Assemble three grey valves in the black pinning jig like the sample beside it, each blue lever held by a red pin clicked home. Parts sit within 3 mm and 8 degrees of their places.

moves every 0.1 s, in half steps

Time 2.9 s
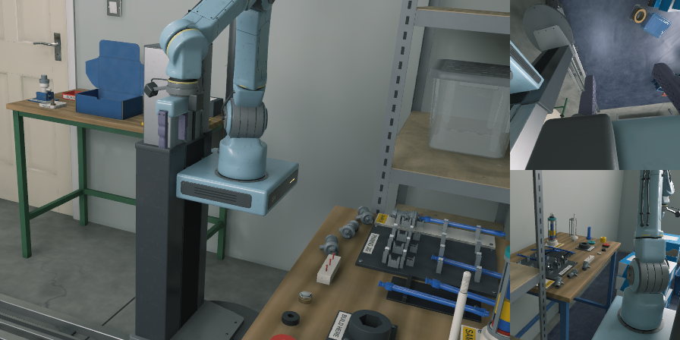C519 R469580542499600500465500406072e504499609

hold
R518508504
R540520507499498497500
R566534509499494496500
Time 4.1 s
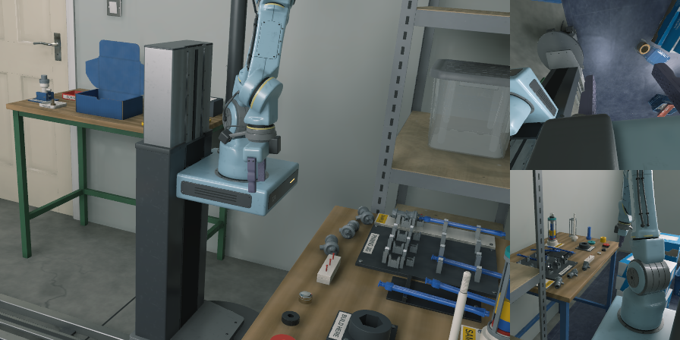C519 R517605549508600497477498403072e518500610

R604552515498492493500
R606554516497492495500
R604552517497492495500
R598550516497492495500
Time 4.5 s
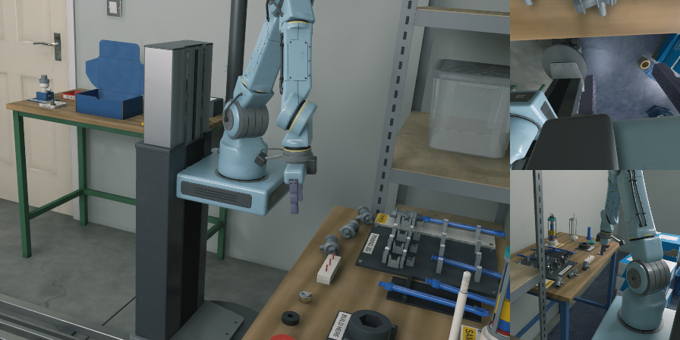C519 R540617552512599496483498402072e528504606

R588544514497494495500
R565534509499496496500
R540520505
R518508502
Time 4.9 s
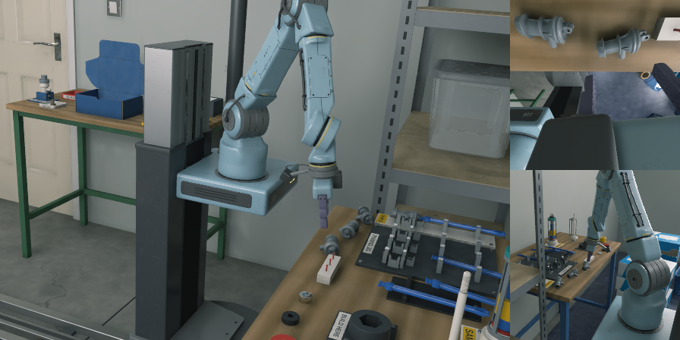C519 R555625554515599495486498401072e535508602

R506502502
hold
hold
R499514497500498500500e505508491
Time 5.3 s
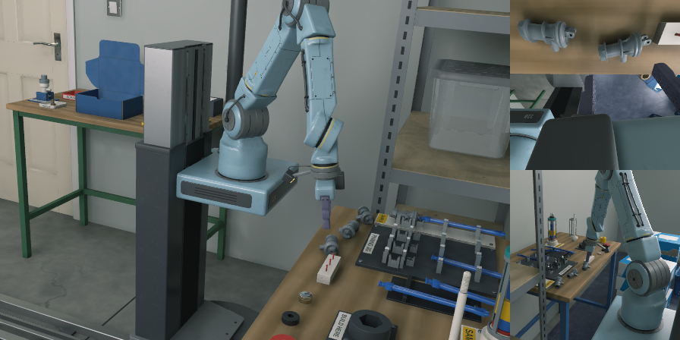C519 R556625554515599495486497401072e535508602

R497528495e507516479
R496540492500498500500e502522467
R496546492501498498500e501528458
R500544494
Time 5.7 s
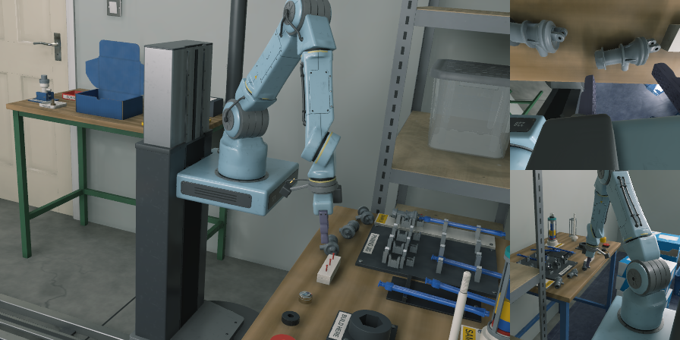C519 R555634552516599496488498401072e536513595

R503538497
R506528500
R505520497500500500496
R501512496
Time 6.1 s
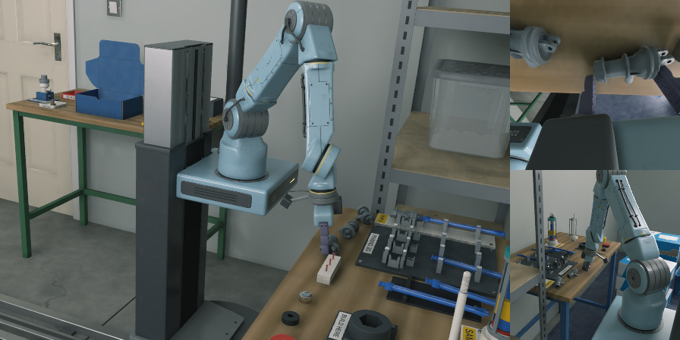C519 R557640552516599496488498401068e537517590

R498504493
hold
hold
R500500500500500500488
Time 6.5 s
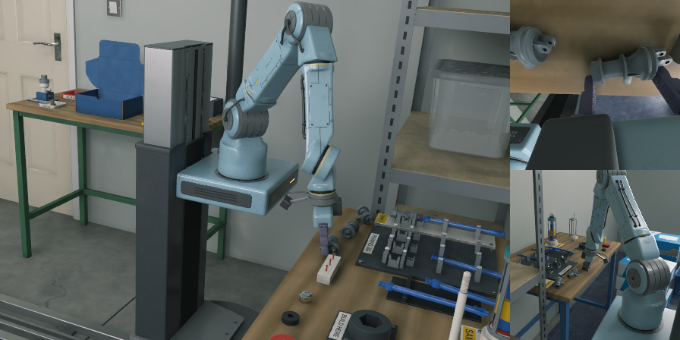C519 R556640551516599496488498401066e537518589

hold
hold
hold
hold
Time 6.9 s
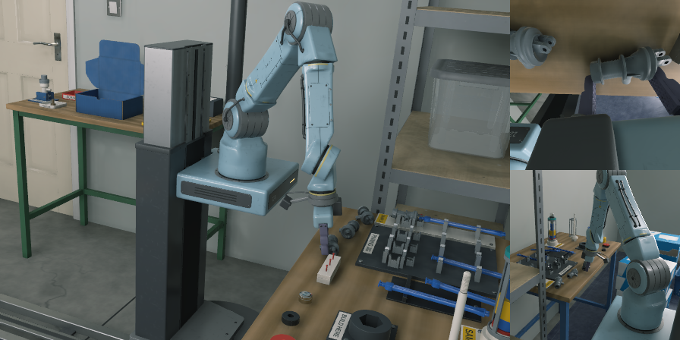C519 R556640551516599496488498401064e537518589

R500500500500500500490
hold
hold
R500480500
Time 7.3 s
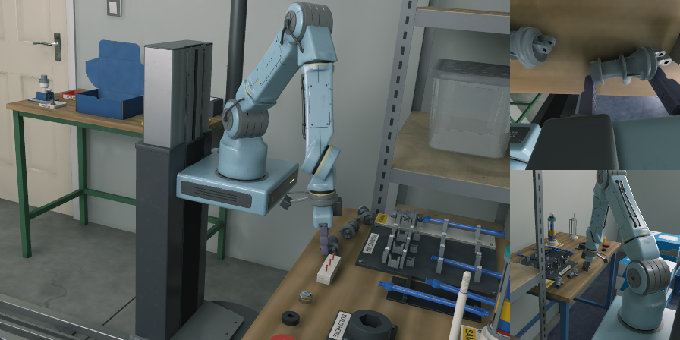C519 R556640551516599496488498401063e537518589

R503460499499498502500
R508446494497486503500
R515444488496470507500
R521462480494454511500
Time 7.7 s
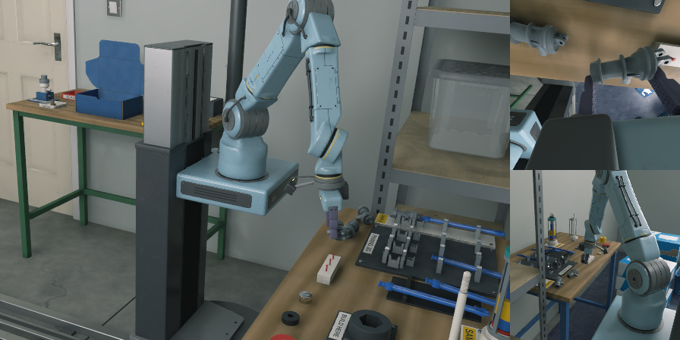C519 R558628549512599496504495400063e538513597

R529486476494444513500
R533500471494440513500
R535500470492438512500
R536500468491438514500
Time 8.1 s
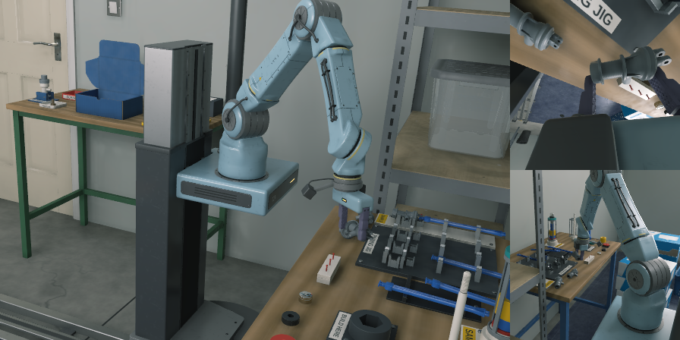C519 R566628543504600495549493413063e543516596

R539498464493440515500
R542498463493440515500e530524491
R542496463492440512500e528524492
R543496466492442512500
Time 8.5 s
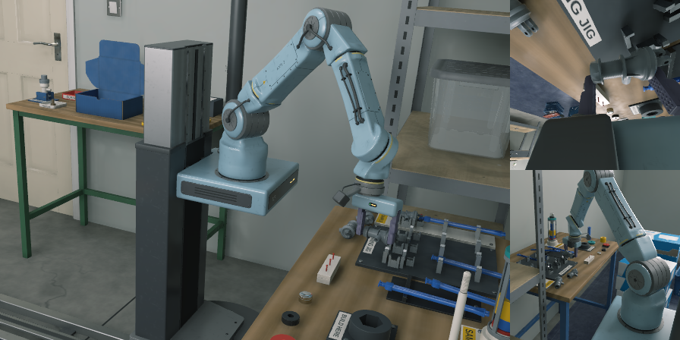C519 R575627535497599489583497445063e549521594

R540500467494450511500
R535508476496468507500
R526514485497484503500
R515510494
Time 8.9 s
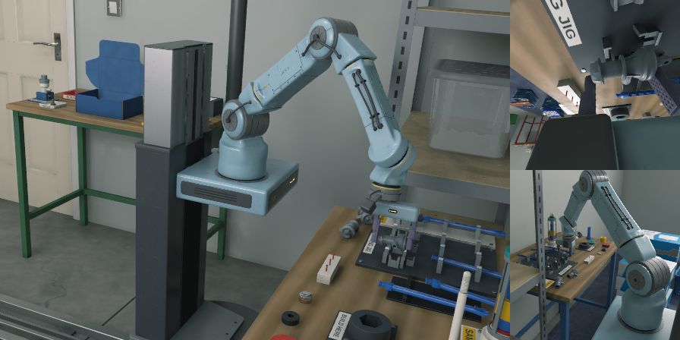C519 R582629530494599486593500464063e553526592

hold
hold
R500500500
R500502500
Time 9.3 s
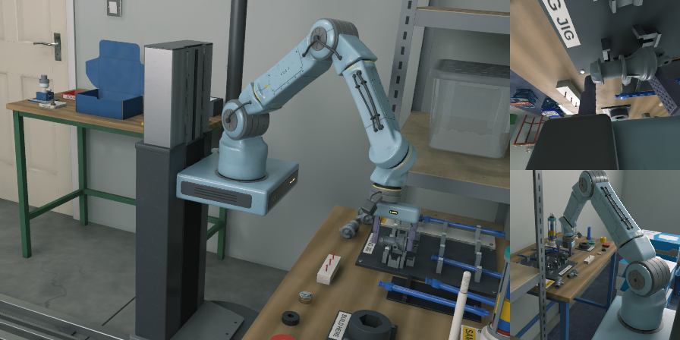C519 R582629530494599485593500464063e553526591

R499510497499500502500
R497518495
R499520496499500502500
R499518497
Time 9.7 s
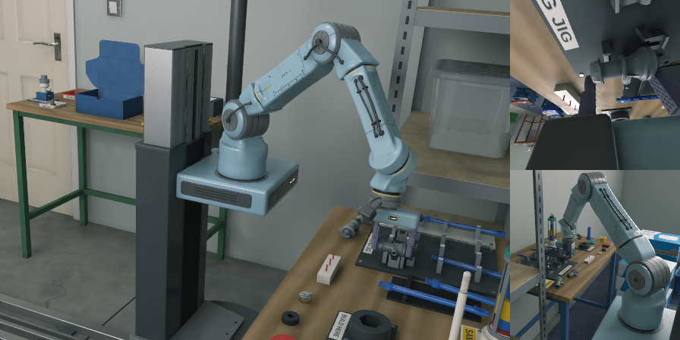C519 R581633529493599485593501464063e555528590

R500518500
R500514500
R498510499
hold
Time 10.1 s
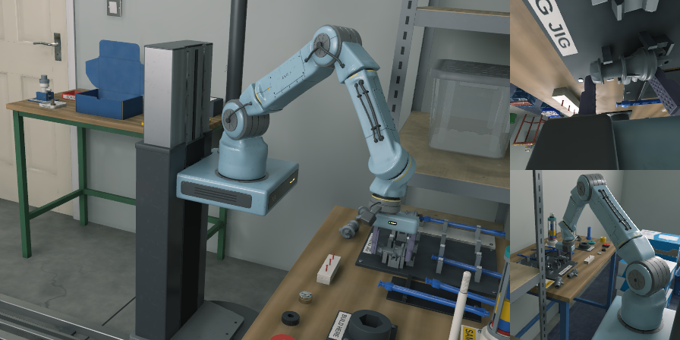C519 R582635529494599485593501464063e555530589

hold
R498502499499500502510
hold
R497500501
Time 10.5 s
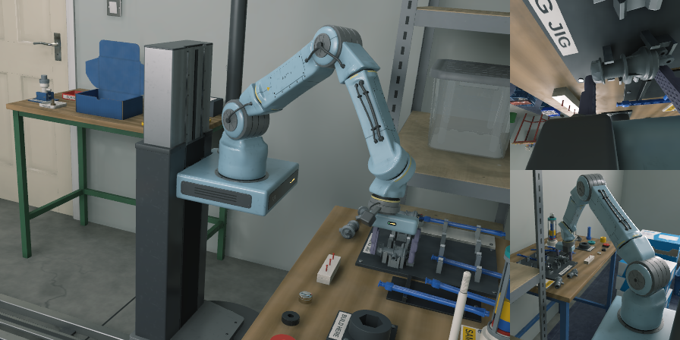C519 R581635529493599484593501464072e556530589

hold
hold
R498500499
R496500501
hold
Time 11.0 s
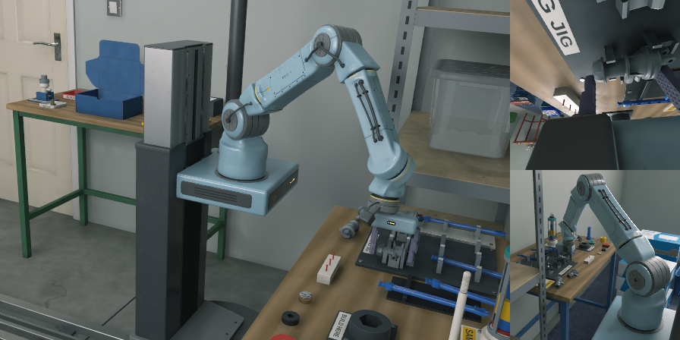C519 R581635529493599485593501464072e555530589

hold
hold
R500480500
R504462501501504498460
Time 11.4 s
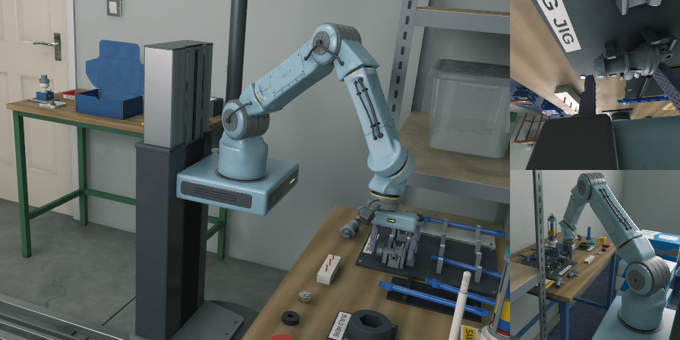C519 R581632529493599485593501464072e555529590

R520458504501522496460
R538466506503542497460
R553480507504556495460
R557494506502564494471
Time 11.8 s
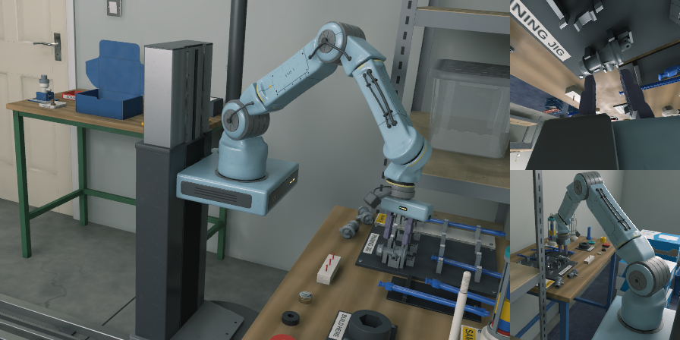C519 R589626531492599489576499435025e558528594

R557502506502564494500
R558502509502562494500
R558500509503564492500e544534514
R558502509503564492500
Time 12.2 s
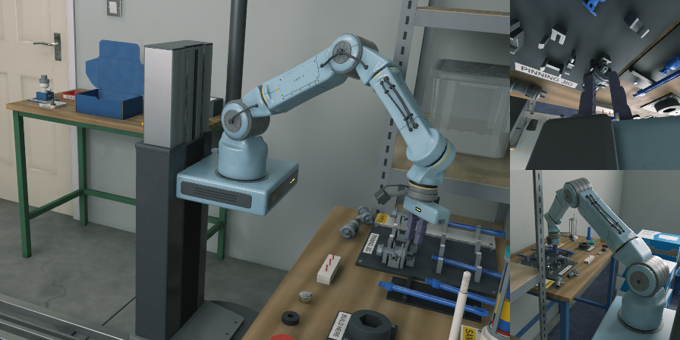C519 R602626532494600494536497407017e568535596

R559500507502564494500
R557500506502564494500
R558502509503564492500
R556502508503562492500
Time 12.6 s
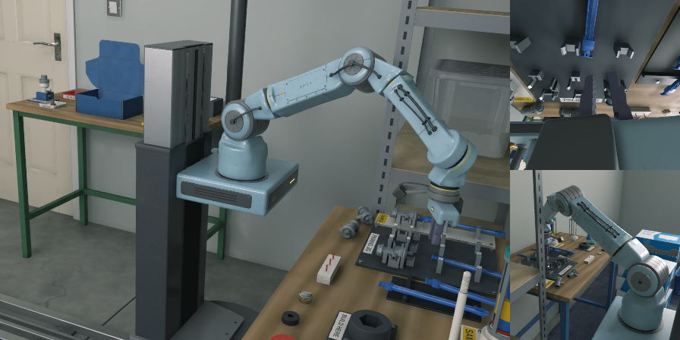C519 R615626534497600498487498401017e575543598

R557506506502560494500
R555512506502554494500
R541522503501534496500
R523524501501516498500
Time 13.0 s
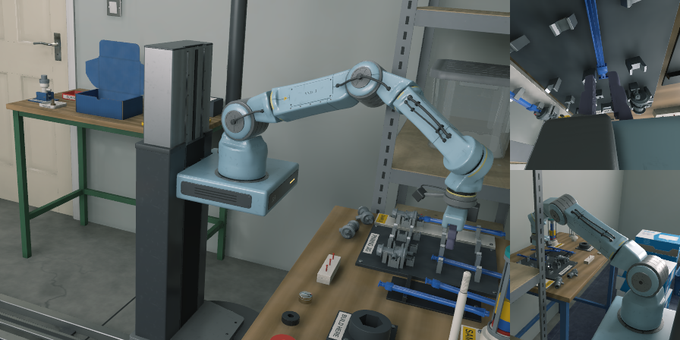C519 R625630535500600500456500410017e581552598

R510516501
R502506501
hold
R500500500
R500502500
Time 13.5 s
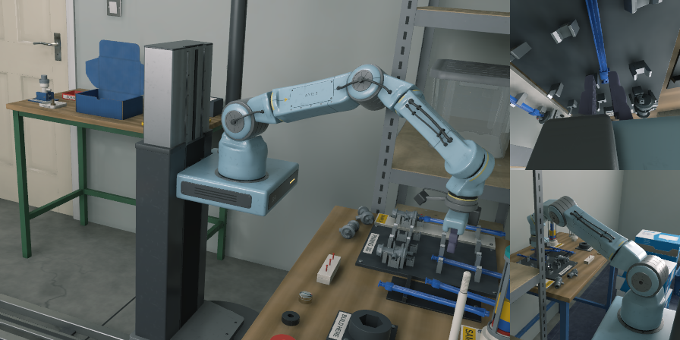C519 R626631535500600500455500411017e582554598

R501512496501500503500
R500522494503502505500
R500528494503502505500
R499526496503500503500
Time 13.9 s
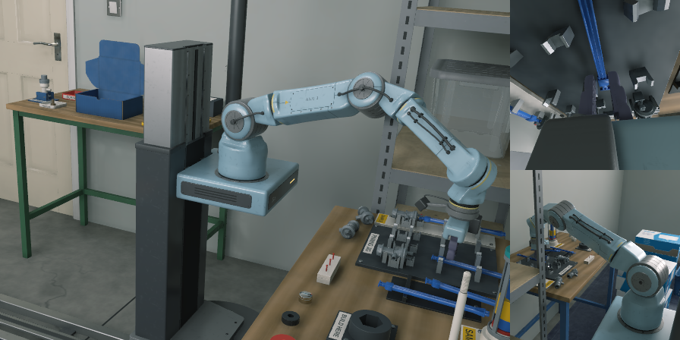C519 R626636534497600501454500411017e582558596

R501524498
R499518497500500500496
R497508497
R497504495
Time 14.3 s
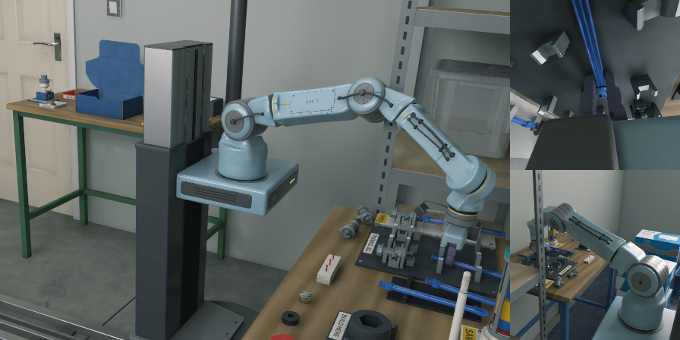C519 R626639533497600502454500411013e583561595

hold
R498500499
R498498499500500500493
hold
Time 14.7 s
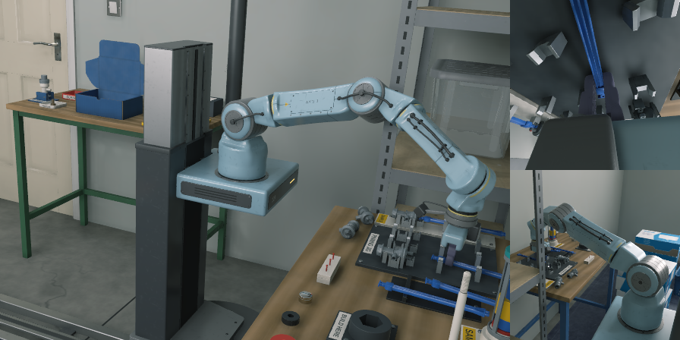C519 R626639533497600502454500411010e582561595

hold
hold
hold
hold
R500480500
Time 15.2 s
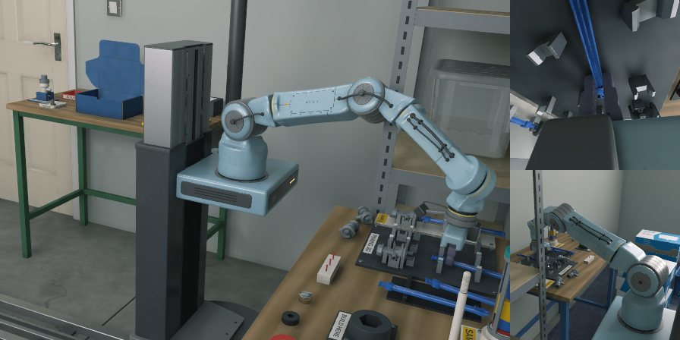C519 R626639533497600502454500411010e582561594

R498458499
R488438492499496497500
R474434483499490497500
R449462469499484497500
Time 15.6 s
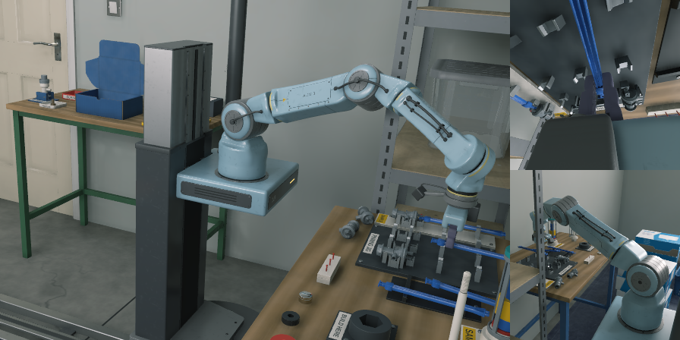C519 R621626530498600501459500409010e579554595

R435500460499480496500e472474482
R450524467499486496500e482492484
R476526484e493502489
R491518495e499504496
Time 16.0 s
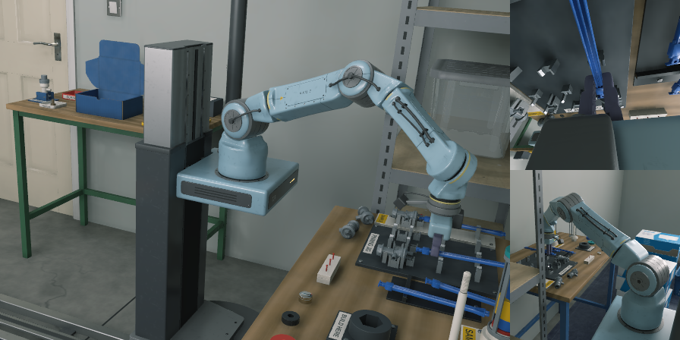C519 R612630524500600500466500406010e575551591

Re500502500
hold
hold
R502508501499500502500
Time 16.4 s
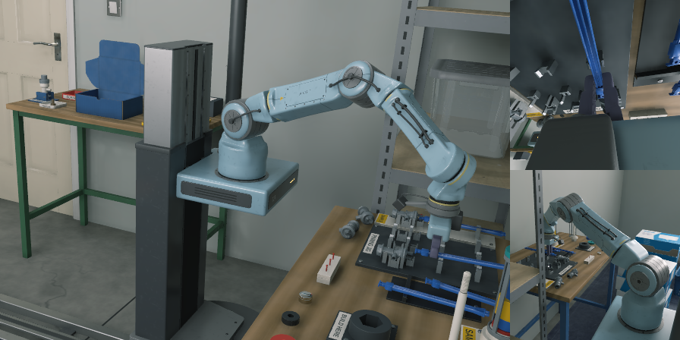C519 R612631524500600500466500406010e575551591

R501516503
R501520503501500503500
R500516500501500503510
R500510500
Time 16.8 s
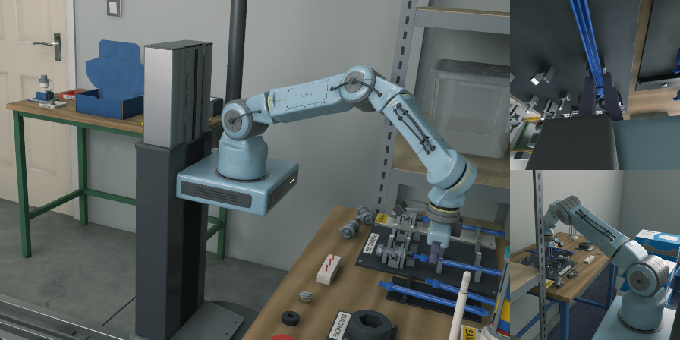C519 R612635525498600501466500406010e576554591

hold
R492500506
R485500508500500500503
R482498509
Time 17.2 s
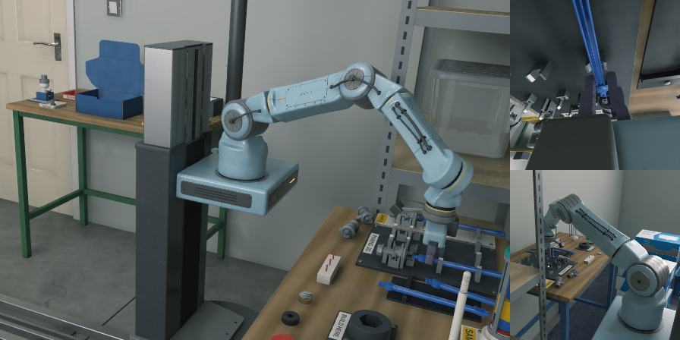C519 R610635526498600500466500406013e576552591

R485500506500498500496
R491500503
hold
R501500498
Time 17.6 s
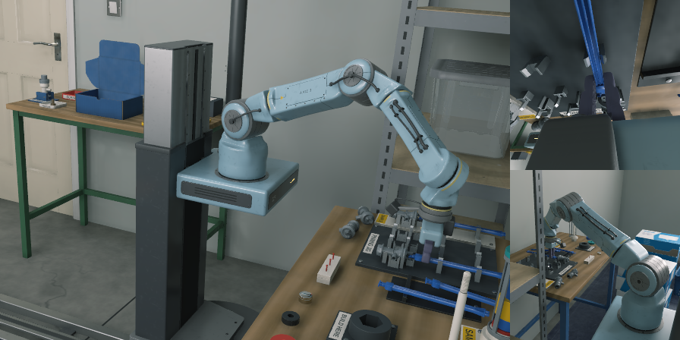C519 R609635526499600500467500406011e575550592

R503500499500502500505
R504500501
R503500503
hold
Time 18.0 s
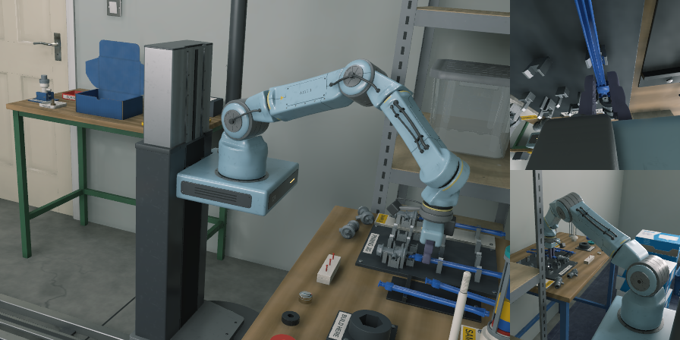C519 R609635527499600500466500406016e575550592

hold
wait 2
R500484500
R496468501500500500496
R475458500
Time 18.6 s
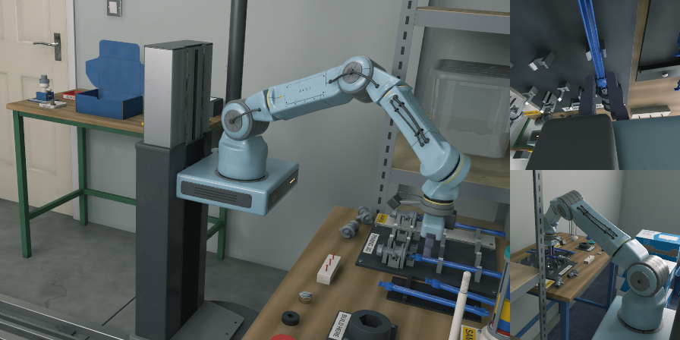C519 R609630527499600500466500406012e575548593

R448464498
R422476493
R403492493501500498500
R397500493
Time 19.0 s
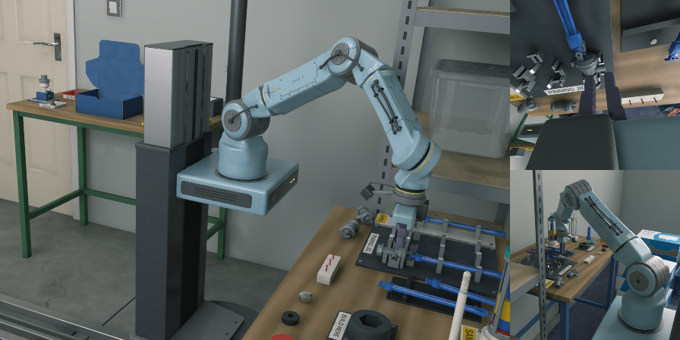C519 R590626526500600501466500406012e567537593

R397500493
R397500493498502499500
R396500491
R408504493e462480487
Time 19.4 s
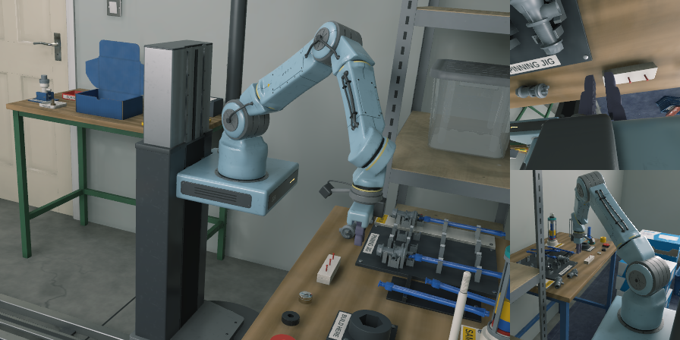C519 R567626524500600500465500406012e556529590

R423510496
R449516496
R472518497
R490514499
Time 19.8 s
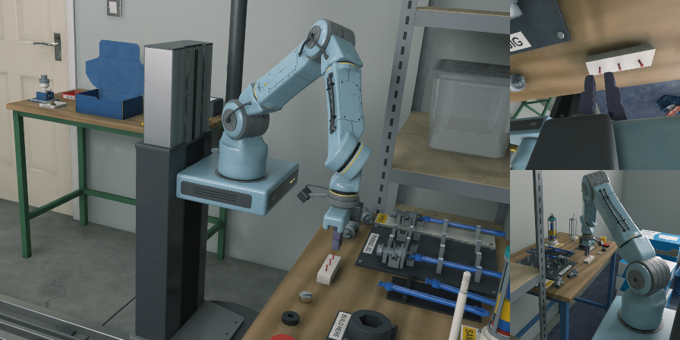C519 R558630524500600500465500406012e551528587

hold
hold
R500510500
R500520500
